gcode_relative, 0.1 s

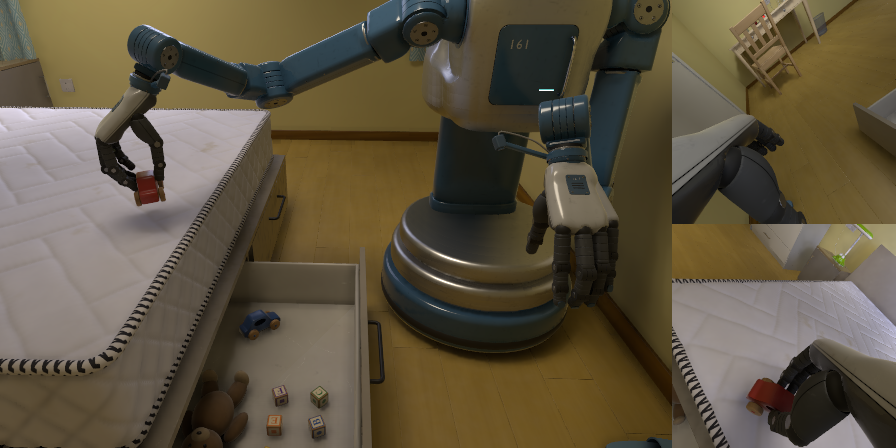R 379 -894 603, -8 18 -98, 41 -89 -20, 34, tips 22 37 176, 30 92 178, 5 92 178, -18 94 172, -39 89 155. L 599 -60 527, 0 0 -100, -100 0 0, 136, tips 21 15 175, 30 -148 177, 6 -149 178, -18 -150 173, -40 -147 146. Camera 1290 -425 996, -88 -3 -48, -4 100 0

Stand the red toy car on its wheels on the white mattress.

T1 G91 G1 X0.2 Y-4.3 Z-12.6 A-0.3 B-0.4 C0.3 S19.3
T2 G91 G1 X0.0 Y0.1 Z0.0
